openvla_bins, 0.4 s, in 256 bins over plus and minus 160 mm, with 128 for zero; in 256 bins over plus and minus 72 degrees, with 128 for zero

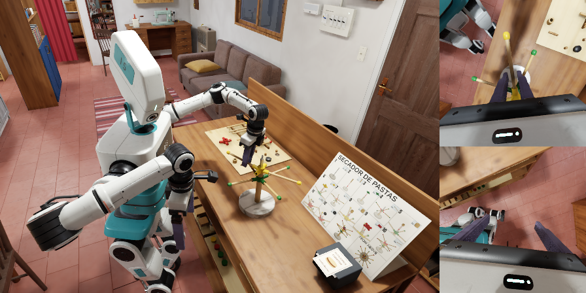R -104 242 816, -1 83 56, -11 56 -82, 128. L 120 69 1190, -11 77 63, 60 -45 66, 26. Base. Camera 949, 1 -83 -56

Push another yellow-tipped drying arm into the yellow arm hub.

128 128 128 128 128 128 255 131 102 128 128 116 120 51 128 128 128
